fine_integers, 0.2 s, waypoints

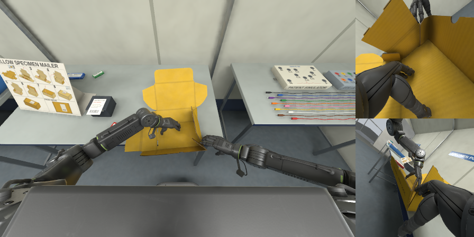R 321 -158 827, 23 39 -89, 46 76 45, 81, tips 13 -11 103, 18 89 104, 2 89 105, -11 90 102, -24 87 86. L 428 41 793, 1 -3 -100, -28 96 -3, 81, tips 13 10 102, 18 -89 104, 5 -91 105, -11 -90 102, -24 -88 86. Base. Head 0 57. Camera 119 -2 1414, 54 0 -84, 0 -100 0
32098,-15804,82687,7912,28343,6781,8060,1256,-1064,10307,1833,8919,10421,175,8855,10521,-1077,8999,10197,-2360,8672,8642,42806,4117,79260,-4475,31058,-464,8060,1295,984,10212,1772,-8929,10416,487,-9066,10484,-1057,-9009,10211,-2365,-8790,8572,0,0,0,49,10031

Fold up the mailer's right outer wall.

32252,-15579,82601,7282,28780,6449,8060,1259,-1073,10304,1773,8926,10351,486,9549,10412,-1073,9000,10195,-2381,8731,8629,42548,4225,78223,-4615,31092,-502,7216,1583,678,10228,1771,-8906,10424,488,-8568,10590,-1052,-9010,10211,-2365,-8790,8572,-7,15,-4,47,10030
